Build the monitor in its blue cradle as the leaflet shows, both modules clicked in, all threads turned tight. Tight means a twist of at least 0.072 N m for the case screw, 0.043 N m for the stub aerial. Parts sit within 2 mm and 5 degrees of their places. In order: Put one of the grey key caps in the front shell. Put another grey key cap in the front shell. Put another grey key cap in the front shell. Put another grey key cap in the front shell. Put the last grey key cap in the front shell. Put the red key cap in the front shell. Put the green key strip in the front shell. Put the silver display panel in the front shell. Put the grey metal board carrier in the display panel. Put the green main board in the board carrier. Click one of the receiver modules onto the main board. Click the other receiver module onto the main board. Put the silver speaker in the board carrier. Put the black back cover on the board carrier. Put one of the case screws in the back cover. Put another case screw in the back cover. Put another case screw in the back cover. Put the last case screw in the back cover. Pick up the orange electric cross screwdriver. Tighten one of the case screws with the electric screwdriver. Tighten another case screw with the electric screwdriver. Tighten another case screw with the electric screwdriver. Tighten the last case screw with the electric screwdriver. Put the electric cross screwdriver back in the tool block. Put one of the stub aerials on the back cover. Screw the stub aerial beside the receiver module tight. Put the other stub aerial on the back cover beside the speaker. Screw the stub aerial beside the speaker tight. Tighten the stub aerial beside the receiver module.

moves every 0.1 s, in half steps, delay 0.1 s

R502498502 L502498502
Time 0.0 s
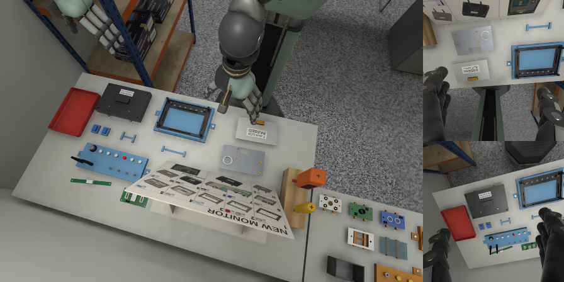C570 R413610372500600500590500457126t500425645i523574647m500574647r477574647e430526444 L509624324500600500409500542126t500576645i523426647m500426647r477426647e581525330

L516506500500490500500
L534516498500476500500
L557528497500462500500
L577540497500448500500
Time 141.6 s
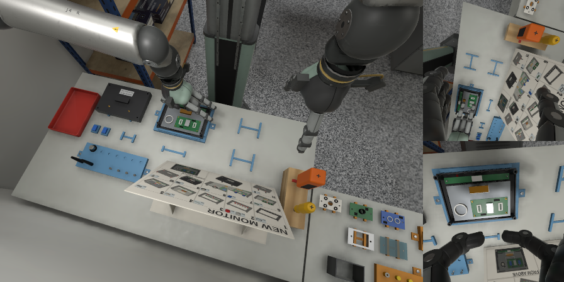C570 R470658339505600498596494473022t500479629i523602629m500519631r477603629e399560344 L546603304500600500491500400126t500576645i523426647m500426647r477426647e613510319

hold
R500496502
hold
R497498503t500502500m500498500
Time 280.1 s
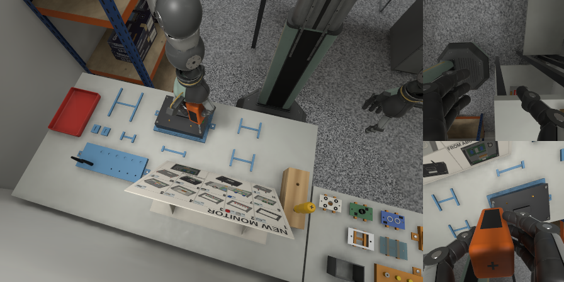C570 R483638328499600499412500548036t500472645i523522646m500526646r477524646e459536391 L633664330500600500464500407069t500544645i523457647m500457647r477457647e694552315

R501504504
R501510504
R501512504
R503508503
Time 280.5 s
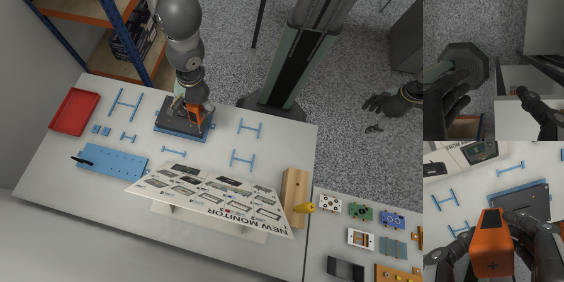C570 R483640328499600499412500548036t500472645i523522646m500526646r477524646e459537391 L633664330500600500464500407069t500544645i523457647m500457647r477457647e694552315

hold
hold
hold
R500504502
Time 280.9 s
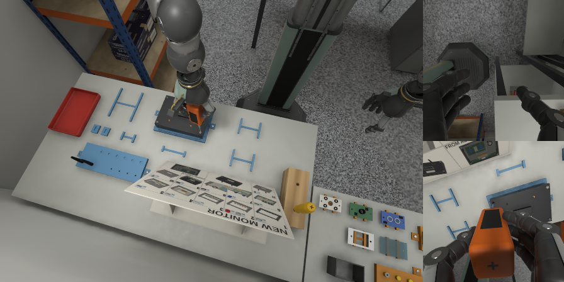C570 R483640328499600499412500548036t500472645i523522646m500526646r477524646e459537391 L633664330500600500464500407069t500544645i523457647m500457647r477457647e694552315

R500508502
hold
R500508502
R500508502
hold
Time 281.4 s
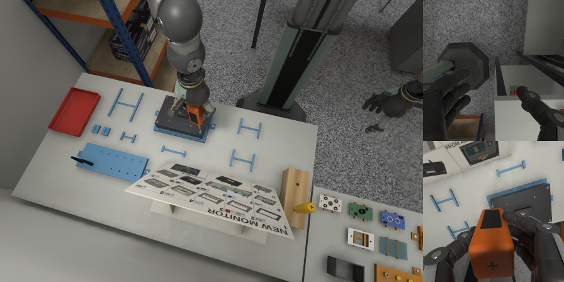C570 R483640328499600499412500548036t500472645i523522646m500526646r477523646e460537390 L634664330500600500464500407069t500544645i523457647m500457647r477457647e694552315

R501508504
hold
hold
R501508504
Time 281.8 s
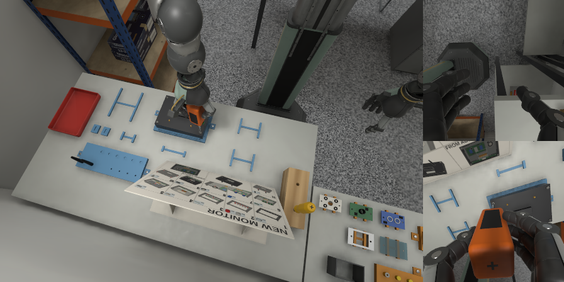C570 R483640328499600499412500548036t500472645i523522646m500526646r477523646e460537390 L634664330500600500464500407069t500544645i523457647m500457647r477457647e694552315

hold
hold
hold
R501508504
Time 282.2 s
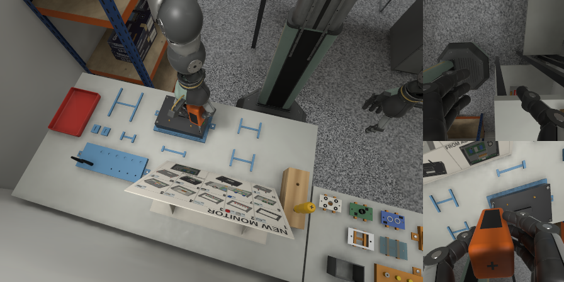C570 R483641328499600499412500548036t500472645i523522646m500526646r477523646e460537390 L634664330500600500464500407069t500544645i523457647m500457647r477457647e694552315

hold
hold
R499508504
hold
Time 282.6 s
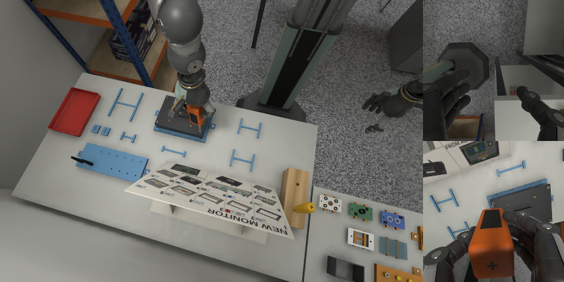C570 R483641328499600499412500548036t500472645i523522646m500526646r477523646e460537390 L634664330500600500464500407069t500544645i523457647m500457647r477457647e694552315

R501508504
hold
R501508504
hold
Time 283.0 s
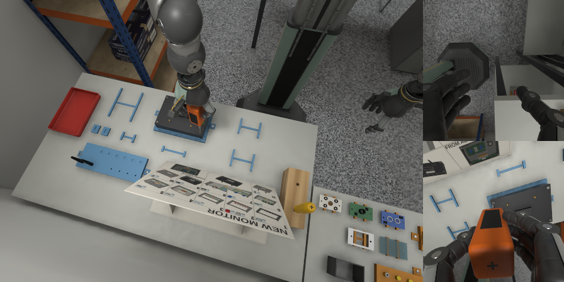C570 R483641328499600499412500548036t500472645i523522646m500526646r477523646e460537390 L634664330500600500464500407069t500544645i523457647m500457647r477457647e694552315

hold
hold
R501508504
hold
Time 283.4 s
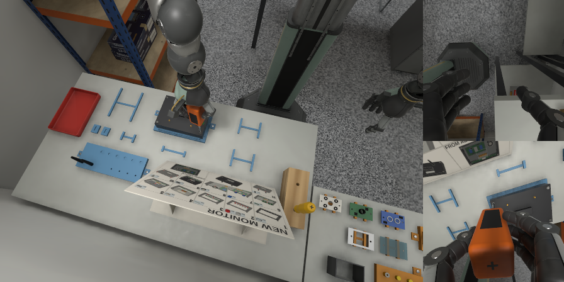C570 R483641328499600499412500548036t500472645i523522646m500526646r477523646e460537390 L634664330500600500464500407069t500544645i523457647m500457647r477457647e694552315

hold
R501508504
hold
hold
